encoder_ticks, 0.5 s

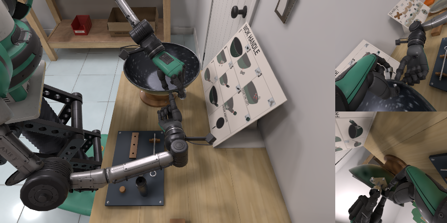R joints 17 30 -8 79 110 -81 89, 485 -155 133, 10 90 43, 8 42 -90, 0, tips 16 36 124, 16 57 126, 6 44 73, -10 40 65, -21 40 59. L joints 95 17 -108 91 59 -23 39, 498 -153 154, 14 -24 -96, -50 82 -28, 31, tips 15 -14 124, 15 -76 125, 6 -45 63, -10 -43 56, -22 -42 51. Torso joints 304. Base. Camera 341 -603 646, 17 60 -78, 96 -29 -1
2236,2395,1951,2949,3299,1130,3063,0,16,36,124,16,57,126,6,44,73,-10,40,65,-21,40,59,3129,2241,817,3086,2724,1787,2489,31,15,-14,124,15,-76,125,6,-45,63,-10,-43,56,-22,-42,51,304,0,0,2048

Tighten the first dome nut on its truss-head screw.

2237,2395,1951,2948,3299,1130,3063,1,3,36,124,27,57,126,6,44,73,-10,40,66,-21,40,58,3126,2243,819,3086,2719,1788,2493,16,18,-33,121,17,-61,123,6,-45,63,-10,-44,56,-21,-42,51,304,0,0,2048
